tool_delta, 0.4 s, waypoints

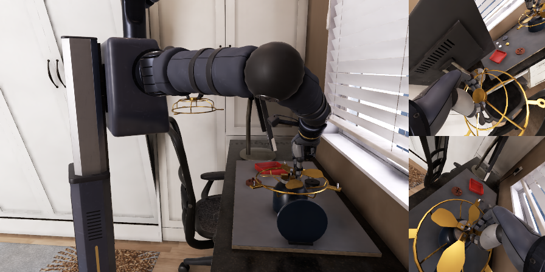R 276 307 827, 0 100 0, 14 0 99, 3, tips 15 33 124, 16 57 125, 7 45 63, -10 43 56, -22 41 51. L -54 129 1357, -1 100 0, -100 -1 8, 33, tips 15 -24 124, 23 -71 126, 7 -72 125, -10 -43 56, -22 -42 51. Base. Camera 454, 0 23 97, 100 2 0

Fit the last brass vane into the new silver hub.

R501498502500500500497t502513496i502488495m500500500r500500500l500500500 L500500499500500500485t502481495i501510498m498510496r500500500l500500500 B500500500
